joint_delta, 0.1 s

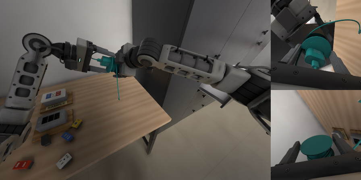R joints 82 15 -76 100 48 -54 -17, 511 132 419, 56 66 -51, -68 1 -73, 88. L joints 39 40 -8 113 -97 78 -124, 490 163 439, 47 -75 -46, -1 52 -85, 78. Torso joints 445. Base. Head 6 42. Camera 123 8 625, 74 7 -67, 10 -100 0

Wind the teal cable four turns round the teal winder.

R475503499528403498557500 L496490510498498509751490 B500500500 E500500
